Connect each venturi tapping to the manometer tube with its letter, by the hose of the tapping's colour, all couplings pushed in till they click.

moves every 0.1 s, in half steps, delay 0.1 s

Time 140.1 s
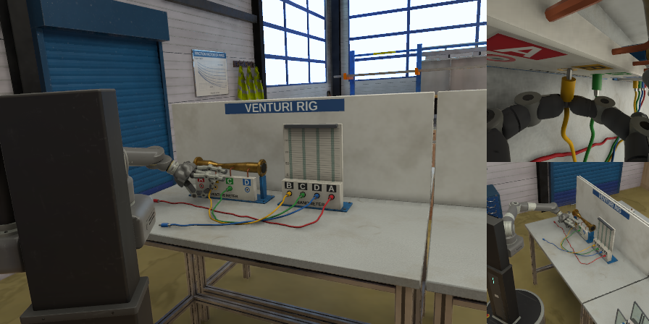C512 R457606639582557505555424466005t500484658i530594676m500512661r470595677e354546551

Rt500511493i500501500m500482489r500500499
Rt500513492m500480487
R501498503t500516490m500476483
R496498495t500517488m500474481
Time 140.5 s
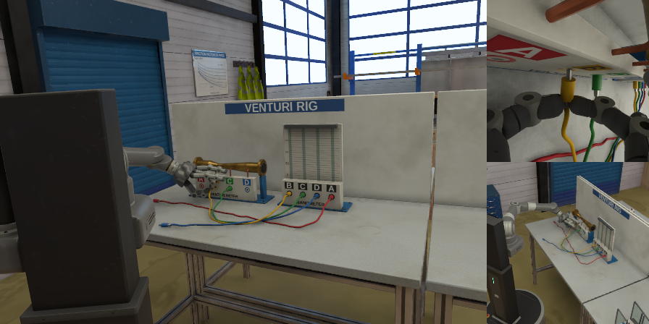C512 R458606639582557505555424466004t500484658i530595676m500511660r470594676e353546551

R490498483
R478492468499498502500t500515490i500499500m500476483r500499501
R470484458498494506500t500512493i500496501m500481488r500497502
R468488459497486512500t500509496i500495502m500486493r500494503
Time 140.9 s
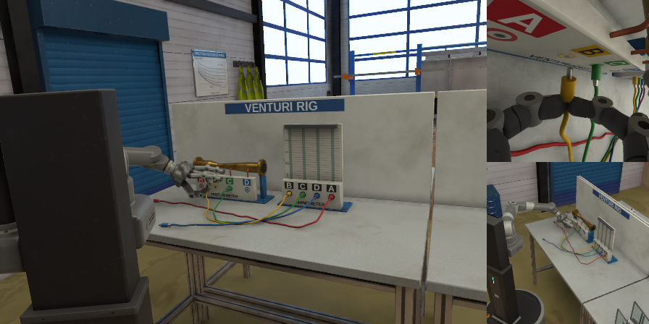C512 R453604633581559507558425468000t500485657i530593677m500509658r470594677e347541546

R466498460495480518500i500498501m500487493r500497501
R466502460494476523500t500511495i500501500m500484491r500500499
R464502461493474524500t500513493m500481488r500503499
R460502459493474524500t500514491i500502499m500478485
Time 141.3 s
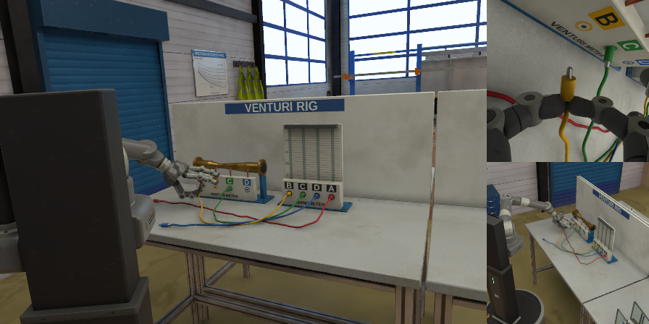C512 R445604625568571518573434483001t500485658i530592677m500509659r470592677e342520539

R459504460493474524500t500516490i500502499m500475483r500503499
R459504460493476524500t500517489m500473481
R460504463493476524500
R459508465493474524500t500518488
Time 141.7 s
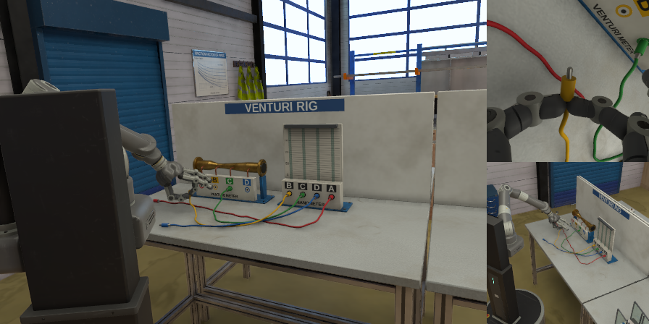C512 R435606616549583526586448502000t500486658i530594677m500508659r470594676e350494534

R461510464493474524500
R465512467493474524500
R465512469493474524500
R467514473493476524500
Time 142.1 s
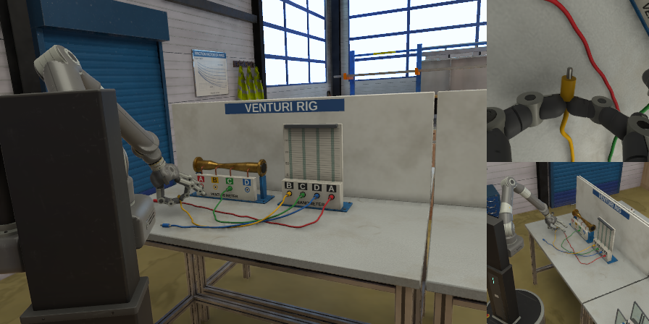C512 R426609609528591530591464522000t500486658i530594677m500509659r470594676e371473531

R471518478493476524500e615452505
R475524480494478523500e603470512
R478528483495484518500e588484513
R485532487498492511500e559500516
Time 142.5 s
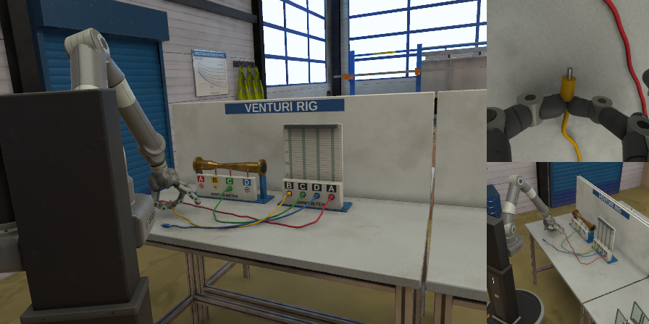C512 R420614604510595530590479538000t500486658i530594677m500509659r470594676e392466533

R491530492i500501500m500474482e532508517
R496520495t500511492i500509496m500483488r500508496e514506512
Rt500498499i500520489m500500497r500520489e507502504
Rt500490500i500523486m500513501r500519489
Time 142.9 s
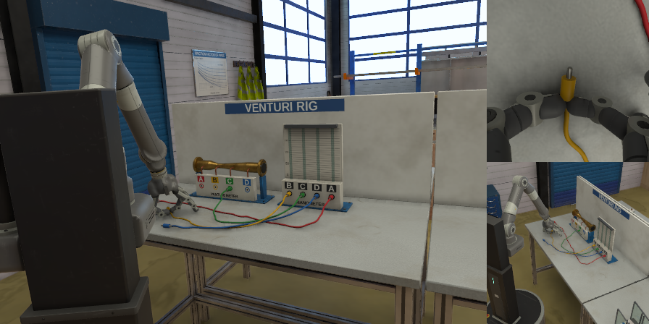C512 R419618603508595530590480539001t500485658i530602673m500509659r470601673e396467535

R500500500t500488500m500516501r500520487
Rt500488501i500514489m500517502r500515489
Rt500494500m500508501
Rm500502500
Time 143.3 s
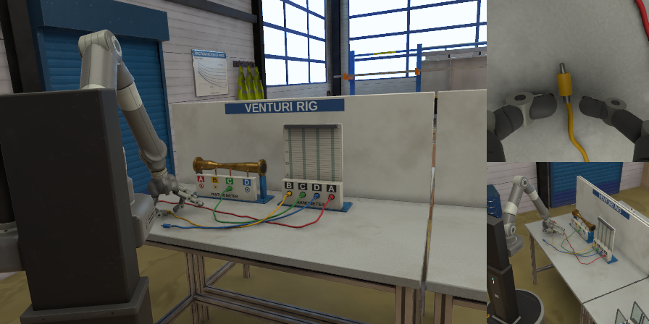C512 R419618603508595530590481539028t500474658i530622659m500525660r470623659e396467535

R500498500t500499501m500498500r500502498
R501484498
R501468498502498501500i500501499
R502464494503496507500t500501500
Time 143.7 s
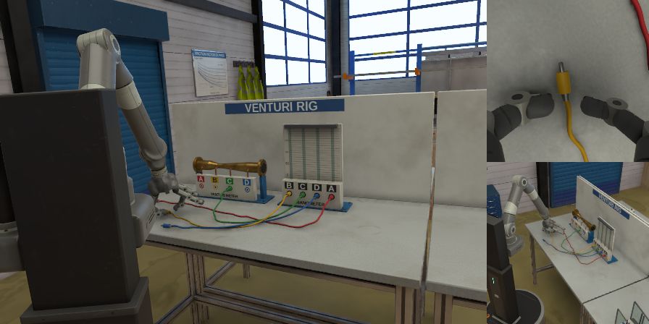C512 R419614603507595530590481539028t500473658i530624657m500524660r470623659e395465532

R505470489507494512500r500503497
R506482487507494512500e576478477
R506490492506494509500e570488482
R500496493506494509500e572492486
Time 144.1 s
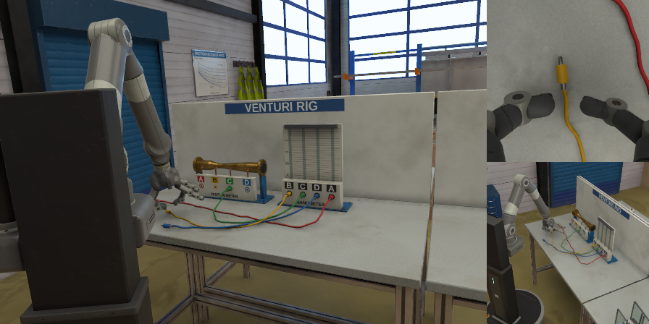C512 R419610601499594535589485543027t500474658i530625657m500523660r470623659e410460527

R504498493506494509500
R506496494506494509500
R503496495505496511500
R502494494508496510500
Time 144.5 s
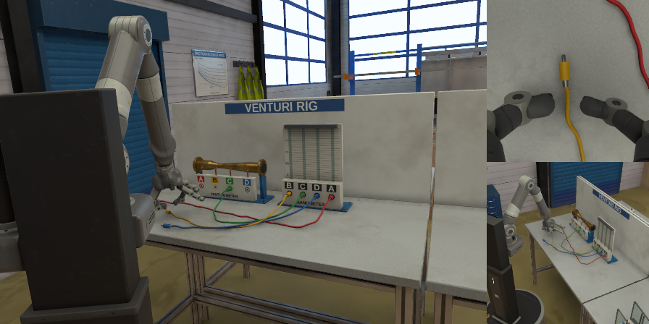C512 R420609600492592539588489546027t500474658i530625657m500523660r470622659e425460524

R503496492508494510500
R504496493508494510500
R505496496506496509500
R502498497504496508500
